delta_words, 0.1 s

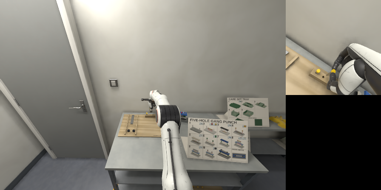R 88 647 877, 0 100 0, 1 0 100, 1, tips 24 49 154, 26 80 157, 9 63 92, -15 60 82, -31 59 74. Base. Camera 756, 0 46 89, 100 0 0

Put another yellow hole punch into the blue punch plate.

R right 28 up 26 near 2 cw 1 close 1t501504498i501496498m500500500r500500500l501500500 B500500500
